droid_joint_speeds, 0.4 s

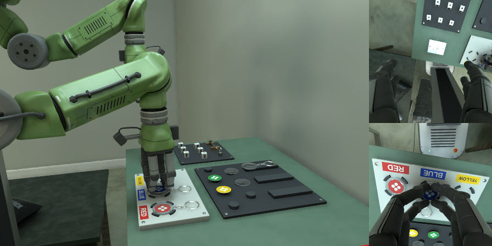R joints -20 -42 39 106 133 129 63, 288 -124 21, 0 0 -100, -1 100 0, 1, tips 19 -8 146, 18 9 146, -18 8 146, -18 -10 146. L joints -10 -66 93 91 105 165 -155, 316 154 192, 0 0 -100, 0 -100 0, 126, tips 18 74 147, 18 -74 147, -18 -74 147, -18 74 147. Torso joints 778. Base. Camera 131 -707 319, 35 90 -25, 93 -37 -3

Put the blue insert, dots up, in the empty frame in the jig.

[0.00, 0.00, 0.00, 0.00, 0.00, 0.00, 0.00, 0.93, 0.000, -0.009, 0.004, 0.000, 0.010, 0.004, 0.000, 0.012, 0.004, 0.000, -0.010, 0.004, 0.00, 0.00, 0.00, 0.00, 0.00, 0.00, 0.00, 0.00, 0.000, 0.000, 0.000, 0.000, 0.000, 0.000, 0.000, 0.000, 0.000, 0.000, 0.000, 0.000, 0.000, 0.000, 0.000, 0.000]
